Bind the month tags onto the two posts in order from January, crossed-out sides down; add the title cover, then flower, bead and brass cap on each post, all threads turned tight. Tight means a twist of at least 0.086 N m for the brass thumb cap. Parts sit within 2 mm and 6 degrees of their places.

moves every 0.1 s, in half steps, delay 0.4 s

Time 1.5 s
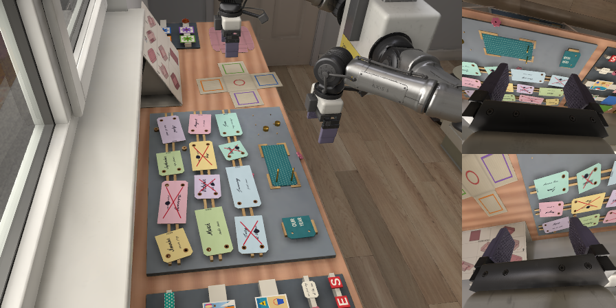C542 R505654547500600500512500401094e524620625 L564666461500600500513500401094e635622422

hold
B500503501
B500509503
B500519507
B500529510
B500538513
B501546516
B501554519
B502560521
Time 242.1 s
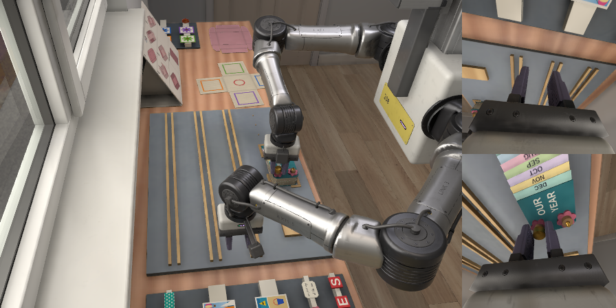C542 R541709467500600500600500495020e535643546 L510700395500600500401500488035e579644352

R500500500500564500500
R500500500500590500500
R500500500500606500500
R500500500500612500500
R500500500500614500500
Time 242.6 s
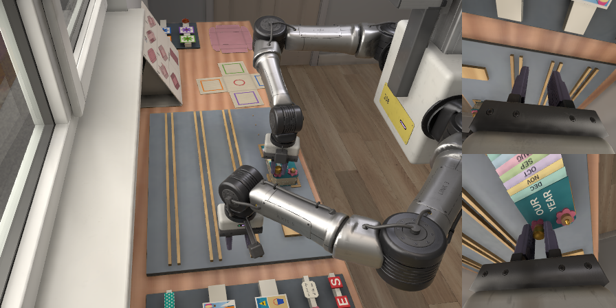C542 R541709467499600500596501473019e535644546 L510700395500600500401500488035e579644352

R500500500500614500500e500500503
R500500500500614500500
R500500500500614500500
R500500500500614500500
R500500500500616500500
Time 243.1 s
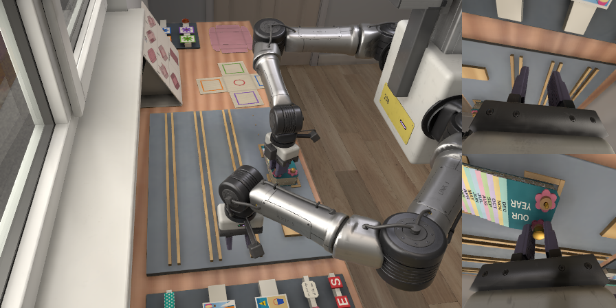C542 R541709467500600500530500405019e535645546 L510700395500600500401500488035e579644352

R500500500500616500500
R500500500500614500500e500500503
R500500500500614500500
R500500500500614500500
R500500500500614500500
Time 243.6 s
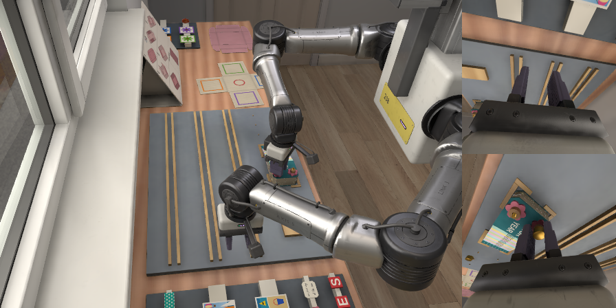C542 R541709467500600500433501426019e535647547 L510700395500600500401500488035e579644352

R500500500500614500500
R500500500500614500500
R500500500500614500500
R500500500500614500500
R500500500500614500500
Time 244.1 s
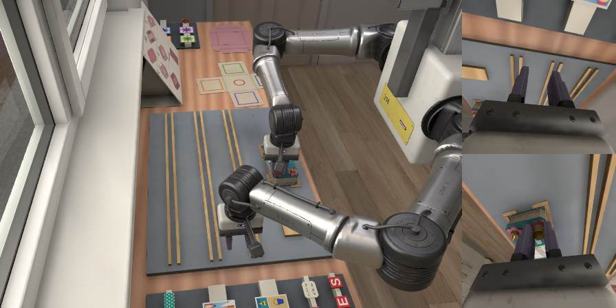C542 R541709467501600500400501509019e535648547 L510700395500600500401500488035e579644352

R500500500500616500500
R500500500500616500500e500502500
R500500500500616500500
R500500500500616500500
R500500500500614500500
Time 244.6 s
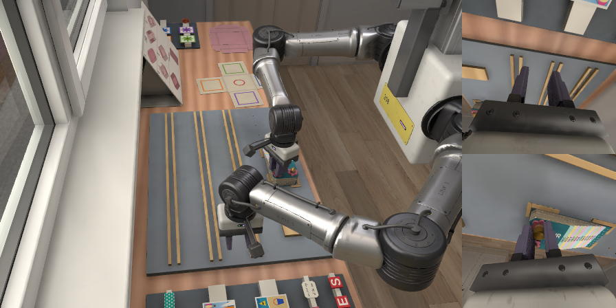C542 R541709467500600499465501594019e535652548 L510700395500600500401500488035e579644352

R500500500500602500500
R500500500500588500500
R500500500500572500500
R500500500500558500500
R500500500500546500500
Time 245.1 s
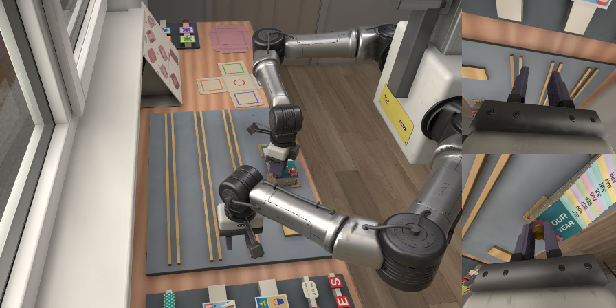C542 R541709467500600500559501580020e535654548 L510700395500600500401500488035e579644352

R500500500500534500500
R500500500500520500500
hold
hold
R500500500500500500510
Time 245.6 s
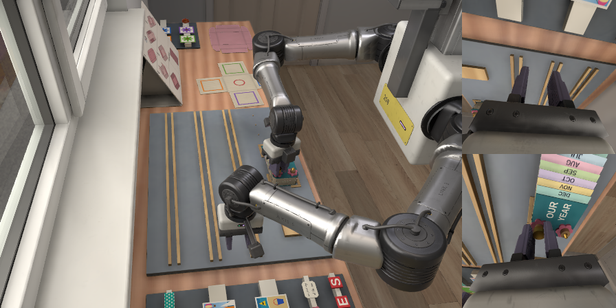C542 R541709467500600500590501543019e536656548 L510700395500600500401500488035e579644352

hold
hold
hold
hold
hold
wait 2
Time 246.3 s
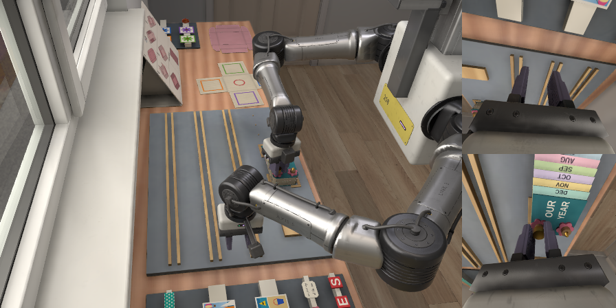C542 R541709467499600500592501540027e536656548 L510700395500600500401500488035e579644352

R502468506500498500503
R503440519500490500500
R504452557500470500500
R508486596502452499500
R513504617502442499500e522486612
R513506617500440500500
R511504614500442500500
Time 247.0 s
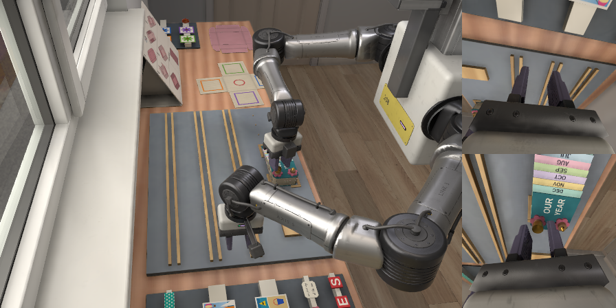C542 R542701470499600499589501545030e536651554 L510700395500600500401500488035e579644352

R512506616502442499500
R512506616502440499500
R512506616500440500500
R512510613500440500500e577492608
R513518610500442500500e583490600
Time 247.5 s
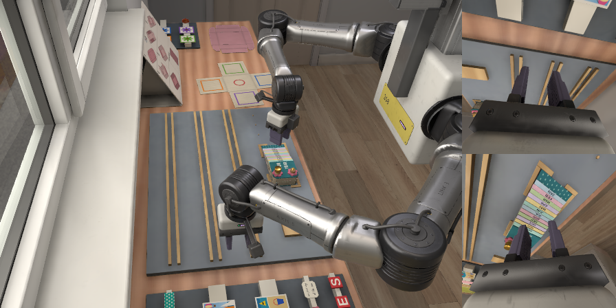C542 R545702499499600500555501583032e545649584 L510700395500600500401500488035e579644352

R509536597500448500500
R509552579502458499500
R507550552503472500500
R502538527501484502500
R499522511
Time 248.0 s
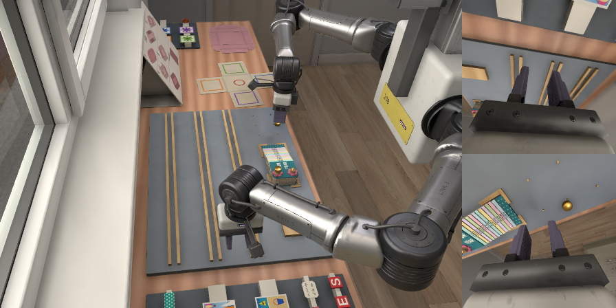C542 R548705529500600499506501600032e565648611 L510700395500600500401500488035e579644352

hold
hold
hold
R499516498
R499530498
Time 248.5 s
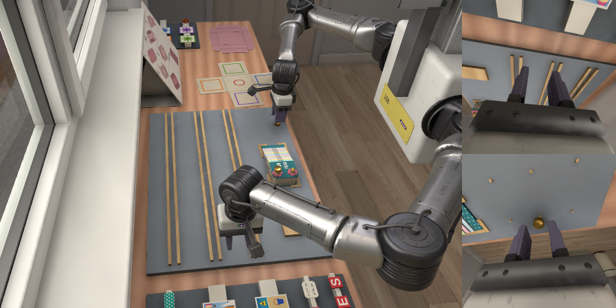C542 R549715539500600500487500599032e571652616 L510700395500600500401500488035e579644352

R500534500
R500526500
R500514500
hold
hold
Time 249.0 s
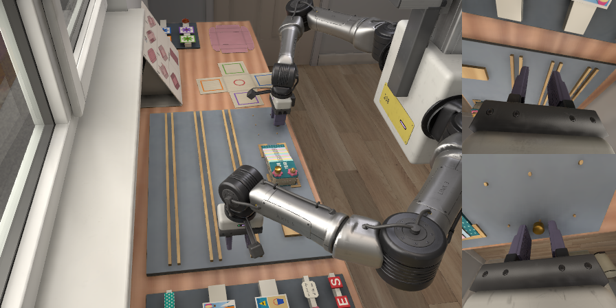C542 R549719539500600500487500599032e570654615 L510700395500600500401500488035e579644352

R500500500500500500478
hold
hold
hold
hold
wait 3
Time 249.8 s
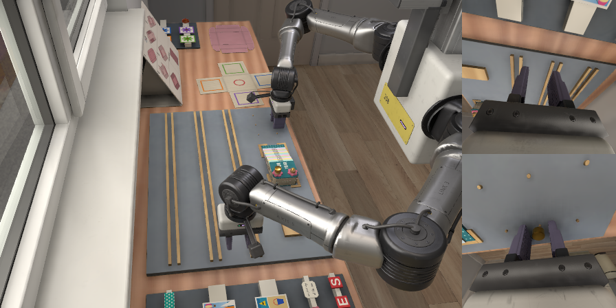C542 R549721539500600500487500599029e570655615 L510700395500600500401500488035e579644352

R500494500
R500464500
R499432496500496500500
R500416476500474500500e482458491
R502420453500448500500e460456468
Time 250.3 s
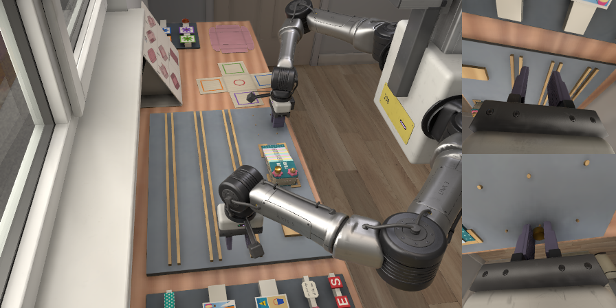C542 R549721539500600500487500599019e570655615 L510700395500600500401500488035e579644352

R504448428500420500500
R506480408499400498500
R507498400500392497500
R507500400500390500500e425494403
R506498403498390501500e435492403
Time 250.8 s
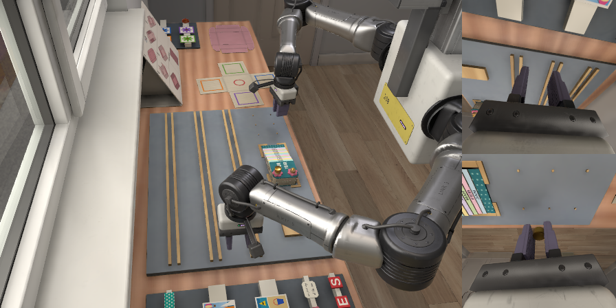C542 R549703530499600500454500589019e563646610 L510700396500600500401500488035e579644352

R505498404500390500500e442492405
R505498404499390498500e450492398
R505500401499390498500
R506498403500390500500
R506498403498392501500
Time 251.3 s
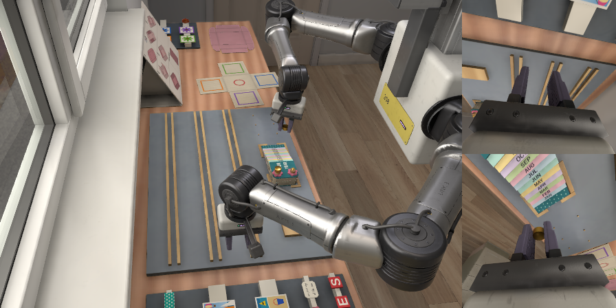C542 R551703504500600500401500511019e545645585 L510700396500600500401500488035e579644352

R506502405498396501500
R504508412500408500500
R504514434500438500500
R503518458499468498500
R501514483
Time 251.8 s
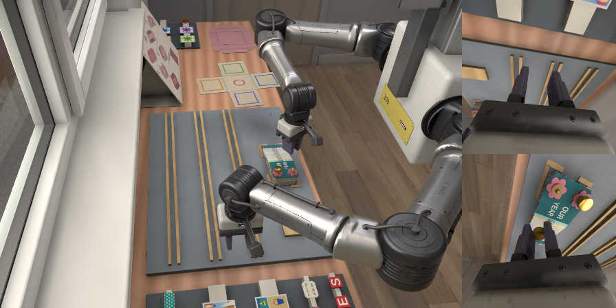C542 R552703479500600500436500423019e536645558 L510700395500600500401500488035e579644352

hold
R500500500
hold
hold
hold
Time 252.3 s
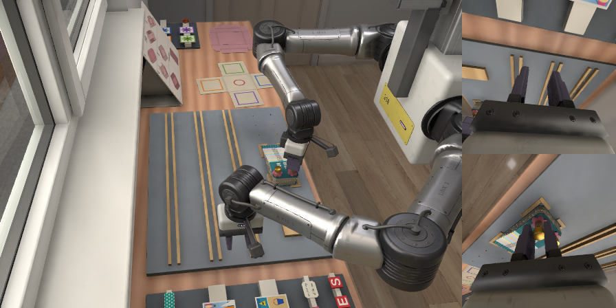C542 R553706469501600500461501408019e535647547 L510700395500600500401500488035e579644352

hold
R498502501
R500506500
R500508500
R500508500
R500508500
R500506500
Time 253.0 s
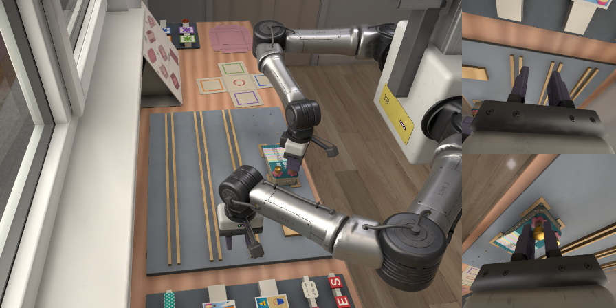C542 R553706469501600500461500408019e535647547 L510700395500600500401500488035e579644352

R500504500
hold
hold
hold
R500500500
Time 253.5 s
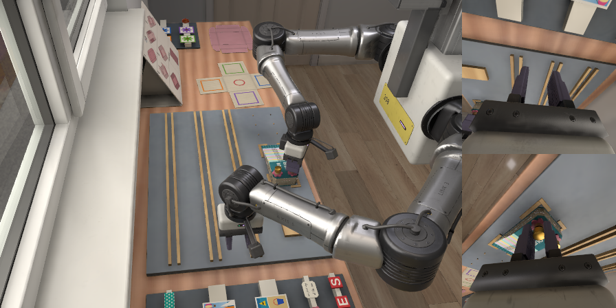C542 R553708468501600500461500408019e535648547 L510700395500600500401500488035e579644352

R500502500500506500500
R500502500500534500500
R500502500500566500500e500500503
R498502501500594500500
R498502501500612500500
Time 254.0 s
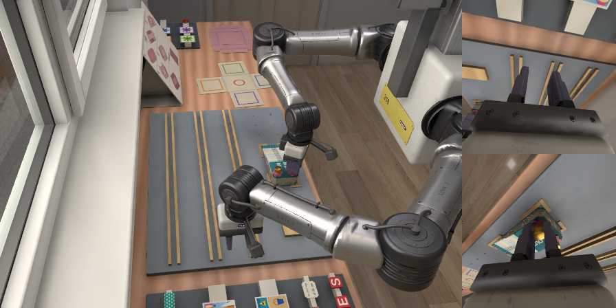C542 R553708468501600500460500408019e535649547 L510700395500600500401500488035e579644352

R500502500500620500500
R500502500500622500500
R501502502500620500500
R501502502500620500500
R501502502500622500500
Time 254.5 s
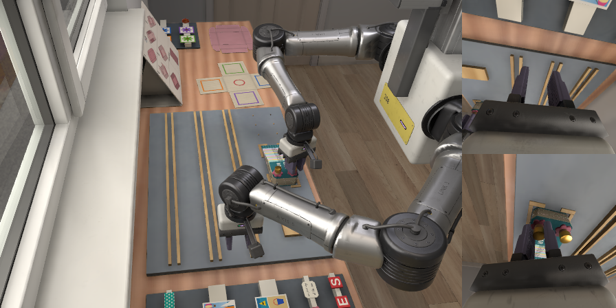C542 R553708468501600500405500468019e535651547 L510700395500600500401500488035e579644352

R501502502500622500500e501512502
R501502502500620500500
R501502502500620500500
R501502502500622500500
R501502502500622500500
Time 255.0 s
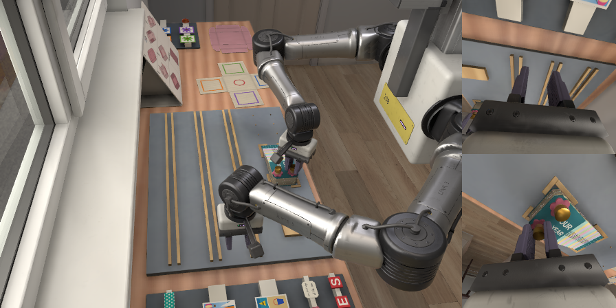C542 R553708468500600499428500570019e536655548 L510700395500600500401500488035e579644352

R501502502500620500500
R502502499500618500500e503518500
R502502499499606498500
R502502499499588498500
R502502499500552500500
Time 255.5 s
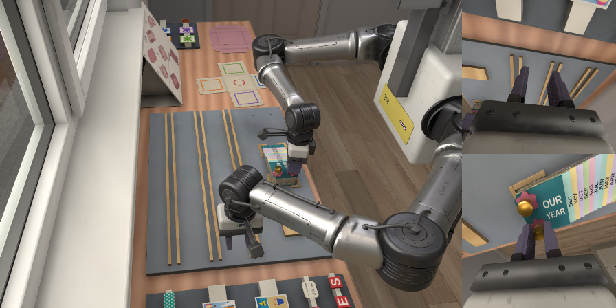C542 R553709469499600500529501596019e536660549 L510700395500600500401500488035e579644352

R502502499500520500500
hold
hold
R502502499500498500510
hold
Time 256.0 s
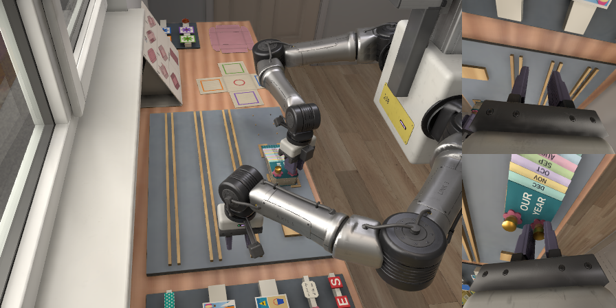C542 R553709469499600500580501560019e537663549 L510700395500600500401500488035e579644352

hold
hold
R500498500500494500500
R498498501500466500500
R500498500500434500500
R500498500500406500500
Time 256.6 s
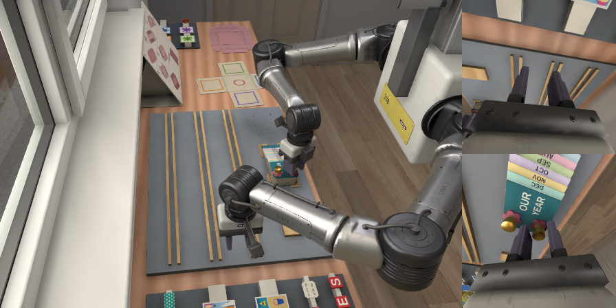C542 R553709468499600500580501560029e537663549 L510700395500600500401500488035e579644352

R500498500500390500500e496476498
R500500500500384500500
R500500500500382500500
R500500500500382500500
R500500500500382500500
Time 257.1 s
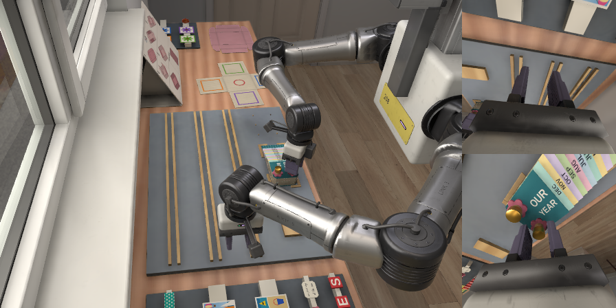C542 R553708469500600500529500596029e536660549 L510700395500600500401500488035e579644352

R500498500500382500500
R500500500500382500500
R500500500500382500500e497478497
R500500500500380500500
R500500500500382500500
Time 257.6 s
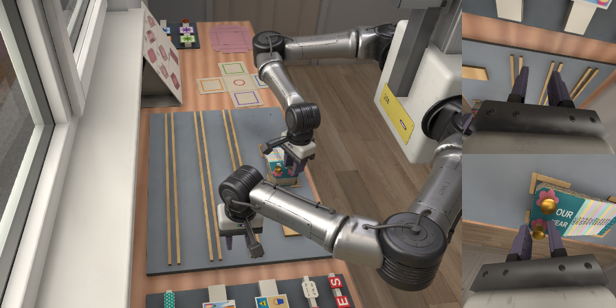C542 R553708469500600500430500572029e536655548 L510700395500600500401500488035e579644352

R500500500500382500500
R500500500500382500500
R500500500500382500500
R500500500500382500500
R500500500500382500500
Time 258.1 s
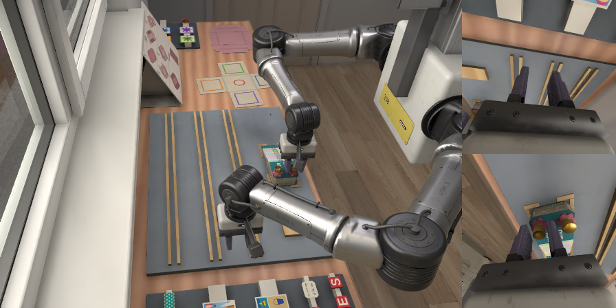C542 R553708469500600500403500474029e535651548 L510700395500600500401500488035e579644352

R500500500500382500500
R500500500500382500500e499482498
R500500500500382500500
R500500500500380500500
R500500500500382500500
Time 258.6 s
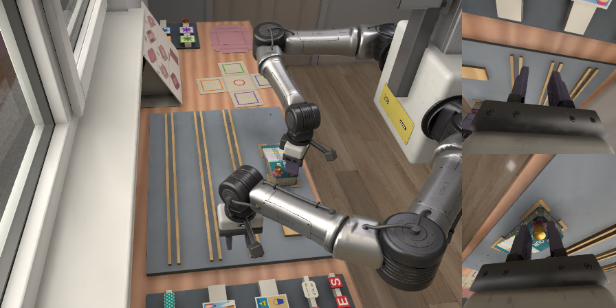C542 R553708469500600500476500403029e535648547 L510700395500600500401500488035e579644352

R500500500500382500500
R500500500500382500500
R500500500500384500500
R500500500501396502500
R500500500501414502500
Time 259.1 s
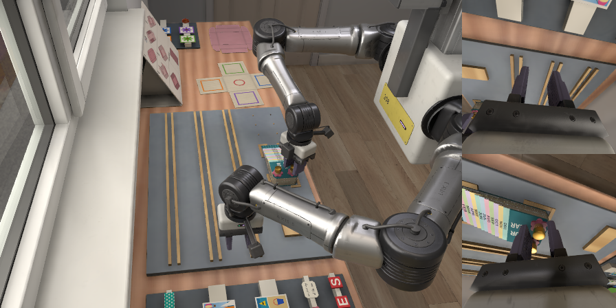C542 R553708469500600500574500432029e535645546 L510700395500600500401500488035e579644352

R500498500500448500500e500488497
hold
hold
R500502500
R500502500500500500500
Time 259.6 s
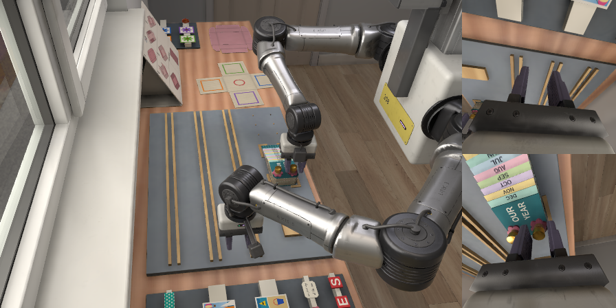C542 R553708469500600500600500508029e535643546 L510700395500600500401500488035e579644352

hold
R500500500500500500483
hold
hold
hold
hold
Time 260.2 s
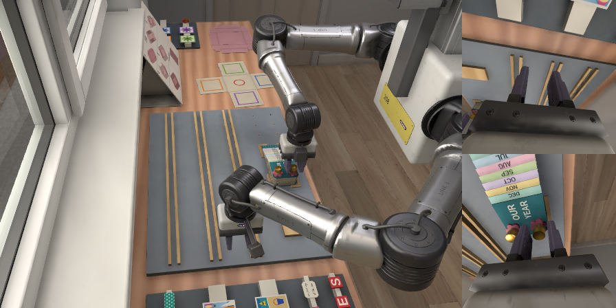C542 R553708469500600500600500509029e535642546 L510700395500600500401500488035e579644352

hold
R500500500500518500500
R500500500500550500500
R500500500500582500500
R500500500500604500500
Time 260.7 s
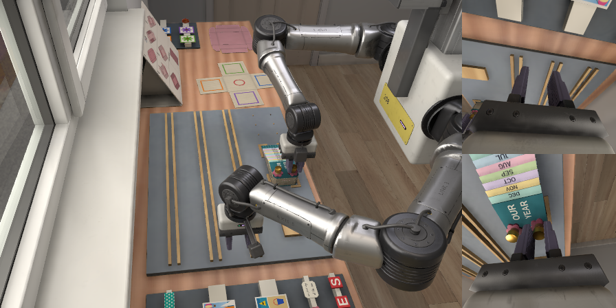C542 R553708469500600500600500509019e535642546 L510700395500600500401500488035e579644352

R500500500500616500500
R500500500500620500500
R500500500500620500500
R500500500500622500500e500504503
R500500500500622500500
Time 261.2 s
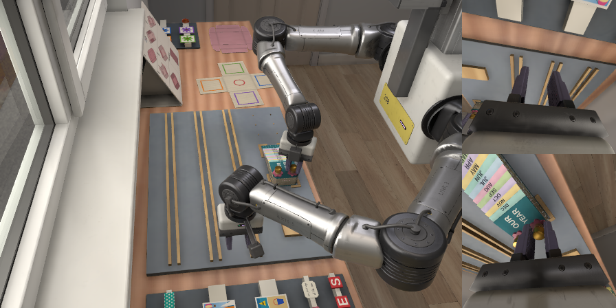C542 R553708469500600500586500448019e535645546 L510700395500600500401500488035e579644352

R500500500500620500500
R498500501500620500500
R498500501500620500500
R500500500500622500500
R500500500500620500500
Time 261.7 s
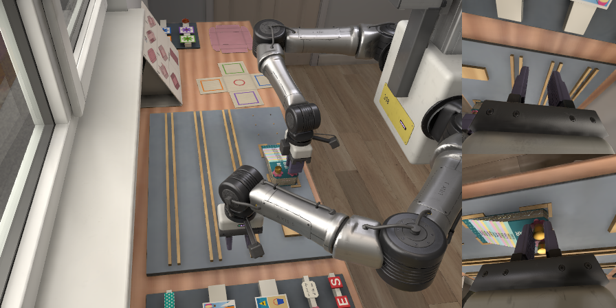C542 R553708468500600500494500400019e535647547 L510700395500600500401500488035e579644352

R500500500500620500500
R500500500500622500500e501510502
R500500500500620500500
R500500500500620500500
R500500500500620500500
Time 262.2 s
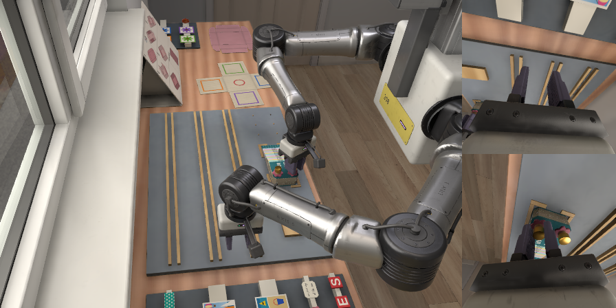C542 R553709468500600500409500459019e535651548 L510700395500600500401500488035e579644352

R500500500500620500500
R500500500500620500500e501512502
R500500500500620500500
R500500500500622500500
R500500500500620500500
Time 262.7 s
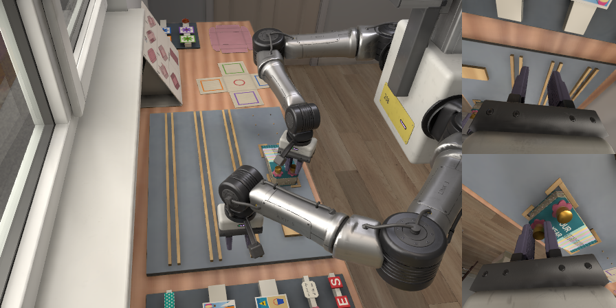C542 R553709468500600500421500562019e536655548 L510700395500600500401500488035e579644352

R500500500500620500500
R500500500500620500500e503516500
R500500500500614500500
R500500500500600500500
R500500500500570500500
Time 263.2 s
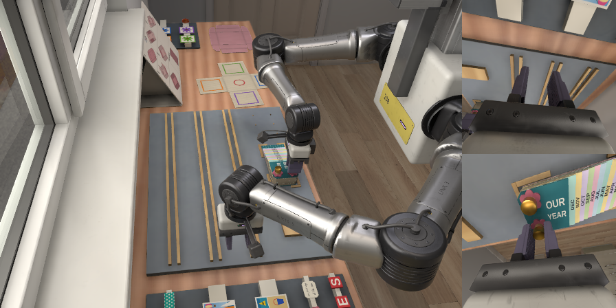C542 R553709469500600500518500598019e536660549 L510700395500600500401500488035e579644352

R500500500500534500500
hold
hold
R500500500500500500510
hold
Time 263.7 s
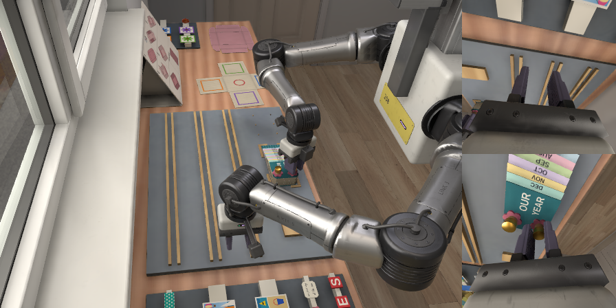C542 R553709469500600500585500553019e537663549 L510700395500600500401500488035e579644352

hold
hold
hold
hold
R500500500500494500500
R500500500500466500500
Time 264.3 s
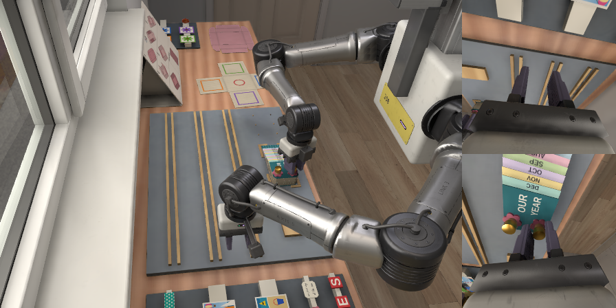C542 R553709469500600500586500552029e537663549 L510700395500600500401500488035e579644352

R500500500500432500500
R500498500500404500500
R500498500500388500500
R500500500500382500500e496476498
R500500500500380500500
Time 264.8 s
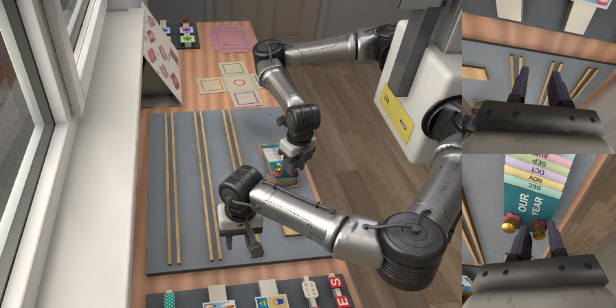C542 R553709469500600500580500560029e537663549 L510700395500600500401500488035e579644352

R500500500500380500500
R500500500500380500500
R502500499500380500500
R500500500500378500500
R500500500500378500500
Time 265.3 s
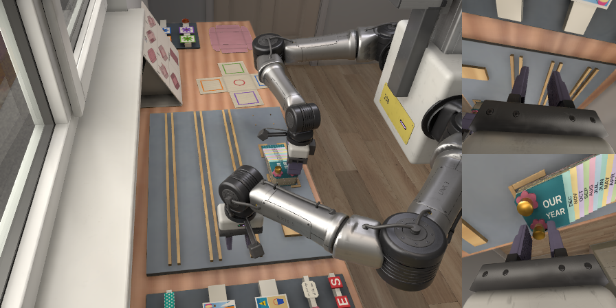C542 R553709469500600500485500599029e536657548 L510700395500600500401500488035e579644352

R500500500500380500500e497478497
R500500500500380500500
R500500500500380500500
R500498500500380500500
R500500500502380499500
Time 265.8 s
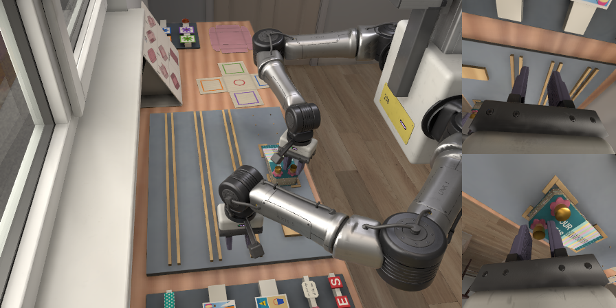C542 R553709468500600500405500532029e535652548 L510700395500600500401500488035e579644352

R500500500502380499500
R500500500500380500500
R500500500500378500500
R498500501500378500500e499480498
R500500500500380500500
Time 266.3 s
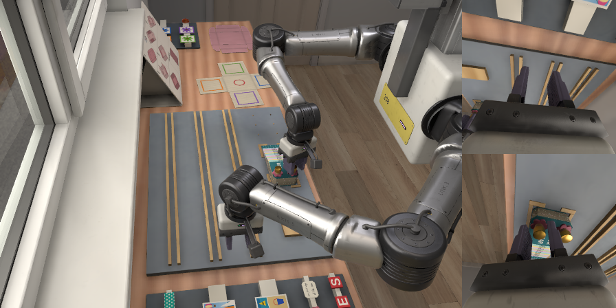C542 R553709469500600500427501432029e535649547 L510700395500600500401500488035e579644352

R500500500500380500500
R500500500500380500500
R500500500500380500500
R500500500500380500500
R500500500500382500500
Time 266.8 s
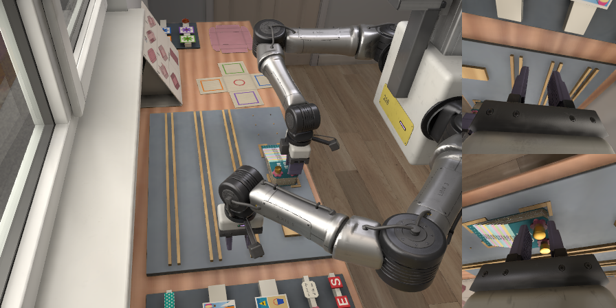C542 R553709469500600500527500404029e535645546 L510700395500600500401500488035e579645352

R500500500500394500500
R500500500500412500500e500486494
R500500500500448500500
R499500498500480500500
R500500500
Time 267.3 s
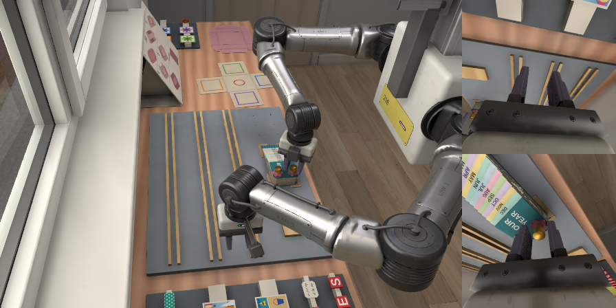C542 R553709469500600500597500477029e535644546 L510700395500600500401500488035e579645352

hold
hold
hold
R500500500500500500483
hold
